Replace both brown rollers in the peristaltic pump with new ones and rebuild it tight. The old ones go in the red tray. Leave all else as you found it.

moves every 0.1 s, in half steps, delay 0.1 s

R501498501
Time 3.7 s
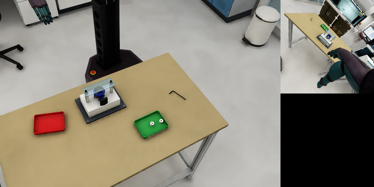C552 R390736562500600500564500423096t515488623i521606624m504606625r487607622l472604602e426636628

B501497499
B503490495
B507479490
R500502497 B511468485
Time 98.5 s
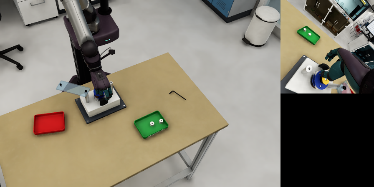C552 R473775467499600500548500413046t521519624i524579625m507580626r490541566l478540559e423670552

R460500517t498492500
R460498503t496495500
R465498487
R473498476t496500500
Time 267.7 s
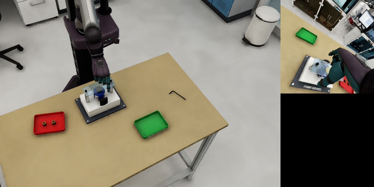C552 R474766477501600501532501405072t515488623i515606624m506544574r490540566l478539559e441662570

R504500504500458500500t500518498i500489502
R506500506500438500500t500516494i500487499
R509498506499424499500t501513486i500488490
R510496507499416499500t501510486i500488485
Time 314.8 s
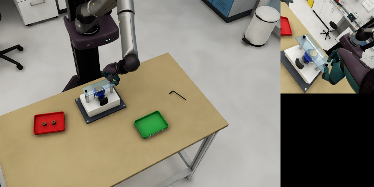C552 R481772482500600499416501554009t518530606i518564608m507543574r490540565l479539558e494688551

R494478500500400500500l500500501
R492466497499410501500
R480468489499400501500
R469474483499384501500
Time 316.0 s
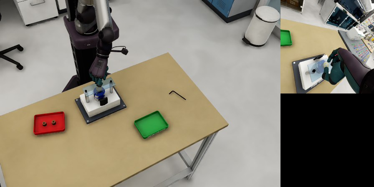C552 R470767475500600502478502402009t518530606i518564608m507543574r490540566l479539559e457664572

R479496490496432499500
R480496492497438500500
R482496490497440500500
R483496492499440499500
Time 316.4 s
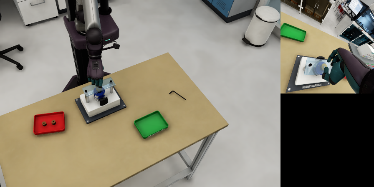C552 R467767474500600502515502401009t518530606i518564608m507543574r490540566l479539559e447663570

R483496492499436499500
R483496492499432499500
R483496489499426499500
R482496487499420499500
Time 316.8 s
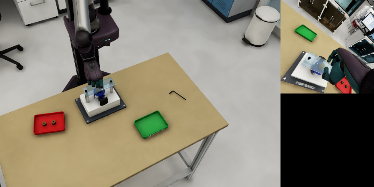C552 R464767472499600502554502416009t518530606i518564608m507543574r490540566l479539559e439663565

R477496486499402499500
R472498483499382499500
R467498482500366497500
R462500482500358497500
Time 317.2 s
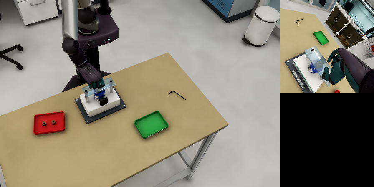C552 R461767469499600501590501456009t518530606i518564608m507543574r490540566l479539559e429668552

R458500480500356497500
R456502479500358500500
R456510479501362501500
R459518482501372501500
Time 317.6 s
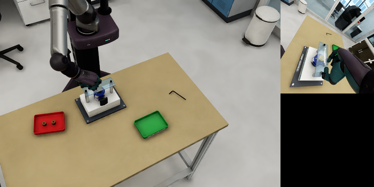C552 R455767466500600499594500533009t518530606i518564608m507543574r490540566l479539559e422680534

R470530487501400501500
R483534494501434501500
R493528499503464503500
hold
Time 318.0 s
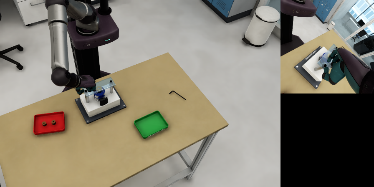C552 R452771464500600500571500571009t518530606i518564608m507543574r490540566l479539559e422690523

hold
R500502503
hold
hold
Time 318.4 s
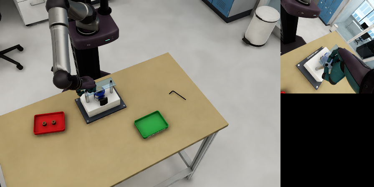C552 R451772464500600501569500573009t518530606i518564608m507543574r490540566l479539559e422691522

R500498503499468501500
R500498503499436501500
R501498504500410500500
R501500504500406500500t500505500i501495500
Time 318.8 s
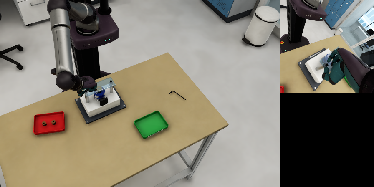C552 R451772464499600500547501588009t518530606i518564608m507543574r490540566l479539559e425693519

R501498504500430500500
Ri500495500
R500498503i500495500
Ri500495500
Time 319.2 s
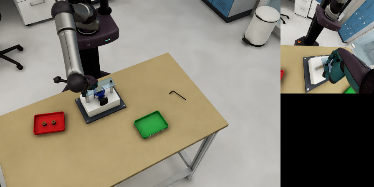C552 R452772464500600500519500598001t518535606i518558608m507543574r490540566l479539559e428695517

Rt500502500i501495500
Rt500503500i500500499
Rt500503500i500501499
Rt500501499i501496498
Rt500501498i501494498m500500498r500500498l500501498
R499500501500508500500t500502498m500500497r500500497
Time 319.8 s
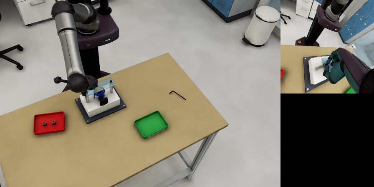C552 R452772464499600500518500598000t518536606i519556608m507543573r490540565l479539559e428695517

R497500500500548500500i501494497m500500497r500500497l501500497
R497500497500596500500t501504498i501494497m500500497r500500497l501501498
R497500497500632500500m500500497r500500497l501501498
R496500496500650500500t501505498i501493496m500500497l500501498
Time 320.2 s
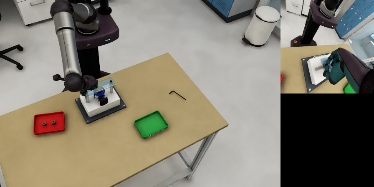C552 R452772464499600500546501589000t518536605i519555608m507543570r490540562l479540556e424692520

R494500497500656497500t501506498i501492496m500500497r500501498l500500498
R494500497500660497500r500501498l500500498e485422595
R493500499500660497500t501507497i502491495m500501498r500501498l500501498
R494500500499660499500
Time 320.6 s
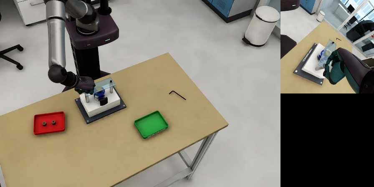C552 R451772463499600501599501513000t518536605i519555608m507544566r490541559l479541553e420681534

R493500501499660499500t501508496i502490494m500501498r500501498l500501498
R493500504500658500500
R493500504499646499500
R493500504499632499500m500500498r499501499
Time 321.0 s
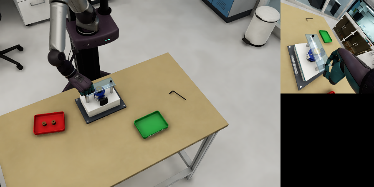C552 R451772463499600501581501441000t518536605i519555608m507545564r490542557l478542551e428669550

R494502506499618499500
R494502506500600500500
R497500506497584500500
R497502506497574500500e582494522
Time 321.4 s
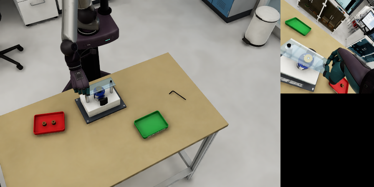C552 R450772464500600502530502405000t518536605i519555608m507545562r490543556l478542551e440665558

R499502504497570500500e585498517
R500502506500568500500
R500502506500570500500e599510511
R500502506500572500500
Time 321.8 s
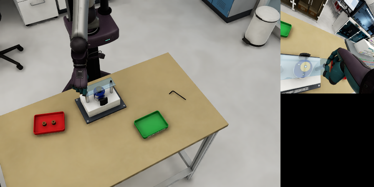C552 R450772464501600501492501400000t518536605i519555608m507545562r490543556l478542551e454665560

R500502506499574501500e606524507
R500502506499582501500
R500502506500606503500
R501500504500630503500
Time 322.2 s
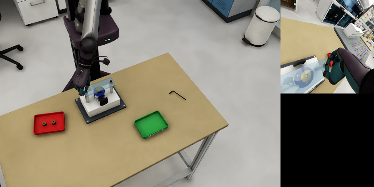C552 R450772464502600501451501413000t518536605i519555608m507545562r490543556l478542551e471670561

R501500504500648503500e643594456
R504500504499654501500
R504500504499656501500
R504502501500658500500
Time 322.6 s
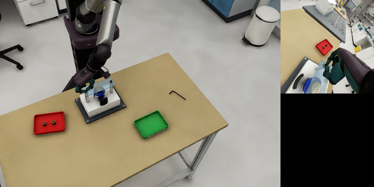C552 R450772465501600499404501474000t517536605i519555608m507545562r490543556l478542551e492685553

R504502501501658501500
R506502500501658499500
R504502499501658499500
R504502499501644499500
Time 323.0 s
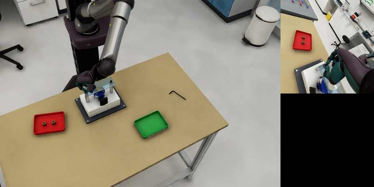C552 R451772465500600498418501557000t516536605i519555609m507545562r490543556l478542551e493700534

R501502499504600499500
hold
Rt505508497r500500499
hold
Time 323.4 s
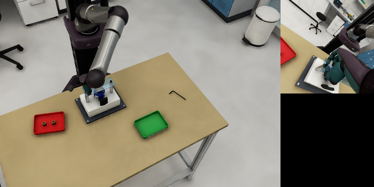C552 R451772465499600499459500591000t515536605i519555608m507545562r490543556l478542551e488705525

R499502499
hold
R497500500500500500500
hold
hold
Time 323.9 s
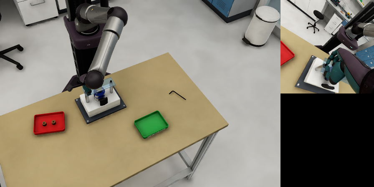C552 R452772465499600500460500592000t516536606i519555608m507545562r490543556l478542551e488706525

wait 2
Rt502504498i501495497
Rt500500499i500499500
Rt500498500i500502500
Rt500495502i500504500
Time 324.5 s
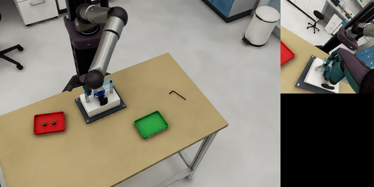C552 R451772465499600500460500592000t516535605i519556609m507545562r490543556l478542551e488705525

Rt500493502i499510500m500499503r500499502l500499501
Rt501496500i499509499m500499506r501497503l501497503
Ri499504499m500500506r500498506l501498505
Rm499500506r500499504
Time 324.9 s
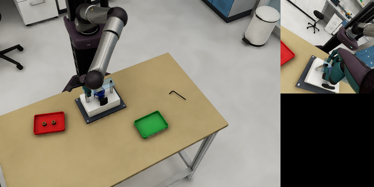C552 R451772465499600500460500592010t517530606i518565608m507544569r490540561l479539555e487706525

R497498503499480499500m499500506l500500502
R497498503499446499500r500500502l500500502
R497498503499412499500r500500502
R497498503500392500500r500500502l500500502
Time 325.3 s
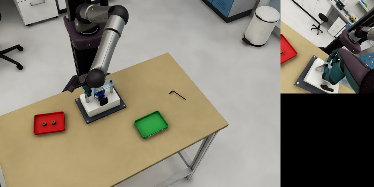C552 R451772465500600499440501580009t517530606i518565608m506543573r490540563l478539557e490703529

R497484503500400503500t500501500i500499500r500500503l500500502
R499462501500428503500t501504499i501496499m500500499r500500501l501500501
R513448504500452503500t500502500i500498500m500500501r500500501l501500501
R533446507500460500500t501505499i501495498m500500499r500500499l500500499
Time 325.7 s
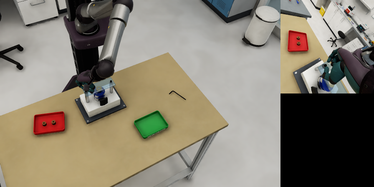C552 R451768465500600499411500546006t518532605i518562607m506543573r490540565l479539559e494695540

R565458517500446500500t500499501i500501501m500500501r500500501l500500501
R600472524500422500500
R627486531500400500500i499502501
R642494533500382500500
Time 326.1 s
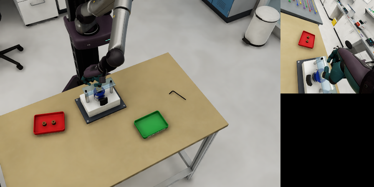C552 R468763469501600500400501501007t518531606i518563608m506543574r490540566l479539560e495688554

R642498533500372500500
R640500532500366500500
R633500531499364499500
R627500531499362499500
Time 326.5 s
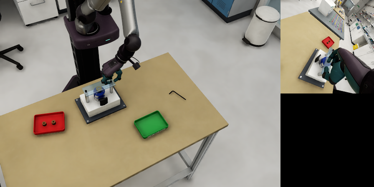C552 R488763473501600501420501440007t518531606i518563608m506543574r490540566l479539560e490677572

R620498529499362499500
R619498528499362499500
R616498528499364499500
R612498527499368499500
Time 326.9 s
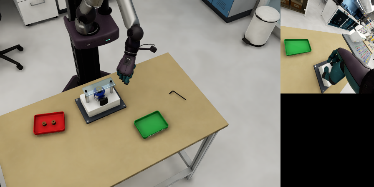C552 R508763478500600502484502401007t518531606i518563608m506543574r490540566l479539560e477669576

R608496525497372497500
R602494522497378497500
R598492518497382497500
R598492518499382496500
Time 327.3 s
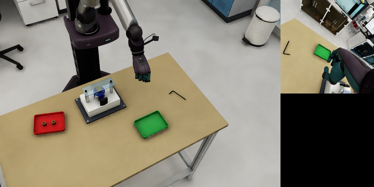C552 R526764482498600501552502414007t518531606i518563608m506543574r490540566l479539560e465667566

R602492519501380496500
R610492522501374496500
R619494525503368494500
R625498525503368494500
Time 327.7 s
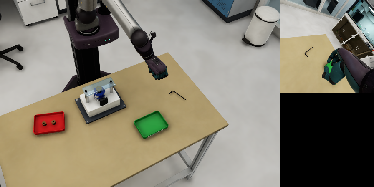C552 R543763486497600500594503467007t518531606i518563608m506543574r490540566l479539560e460672546

R627506525503370494500
R617520524503382494500
R605534522504394496500
R583552518503412497500
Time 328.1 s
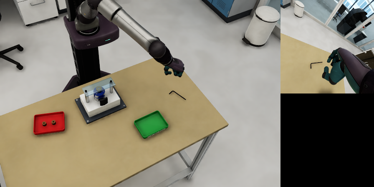C552 R564766490499600500594501535007t518531606i518563608m506543574r490540566l479539560e470690526

R567566515501424499500
R544584510501438499500
R527600507501448499500
R510616504500464500500
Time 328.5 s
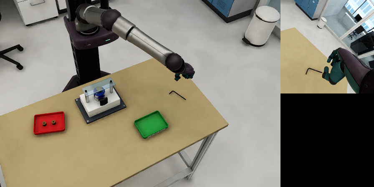C552 R573778492499600500574500568007t518531606i518563608m506543574r490540566l479539560e484710519

R503628503
R497618503
R497598503
R497564500
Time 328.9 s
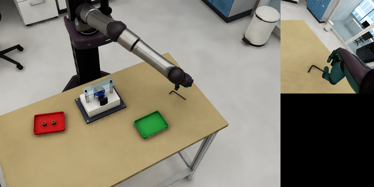C552 R574799492499600500568501574007t518531606i518563608m506543574r490540566l479539560e488721516

hold
R497512500
hold
hold
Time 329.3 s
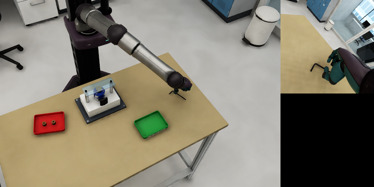C552 R574802492499600500568501574007t518531606i518563608m506543574r490540566l479539560e488724516

hold
R497518500
R499536499
R499548499
R499546499
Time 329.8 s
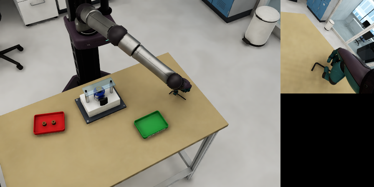C552 R574806491499600500568501574007t518531606i518563608m506543574r490540566l479539560e489727515

R497532500
hold
hold
R499500501
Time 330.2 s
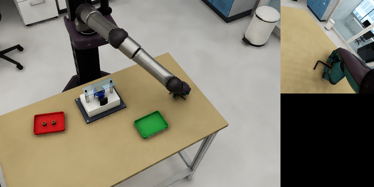C552 R574811491499600500568501574007t518531606i518563608m506543574r490540566l479539560e489729515

hold
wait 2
R499502501
R497504500
R496506501
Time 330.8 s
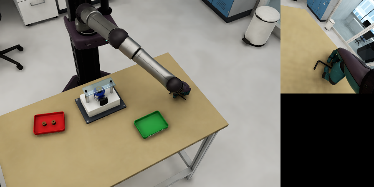C552 R574811491499600500568501574007t518531606i518563608m506543574r490540566l479539560e489730515

R496506501
R496508501
R499498501
Rt500499500
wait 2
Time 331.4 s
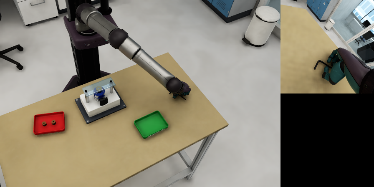C552 R574811491499600500568501574008t518531606i518563607m506543574r490540566l479539560e489730515

Ri500501501
hold
R496498501t500505500i501496501
hold
Ri500495500
Rt500502500i500495500
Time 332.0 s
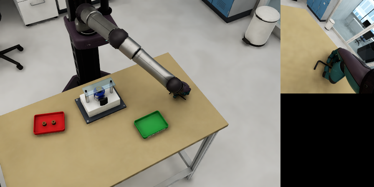C552 R574811491499600500568501574001t518535606i519559608m506543574r490540566l479539560e489729515

Ri500495500
Rt500502500i501495500
Rt500502500i501495500
Rt500503500
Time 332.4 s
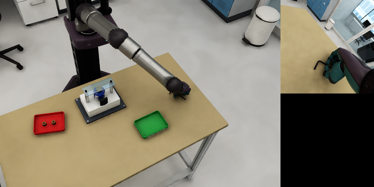C552 R574811491499600500568501574000t518537607i519553608m506543574r490540566l479539560e489729515

Rt500499499i500499499
Rt500502498i500498498m500500499r500500499l500500499
Rt500504497i500495497m500500497r500500497l501500497
Rt501506497i501495497
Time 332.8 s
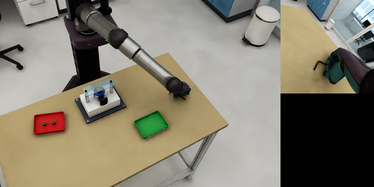C552 R574811491499600500568501574000t518537606i519552608m506543572r490540564l479539558e489730515

Rm500500497r500500497l501501497
Ri501494497m500500497r500500497
Rm500500497r500500497l500500498
R499490501t500506497m500500497r500500497l500500498
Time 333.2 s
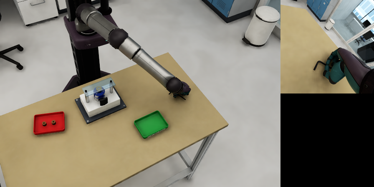C552 R574811491499600500568501574000t518537606i519552608m506543569r490540561l479540555e489729515

R499478501
R499456501m500500497r500501497l500501498
R497430503
R496402501m500500497l500501498
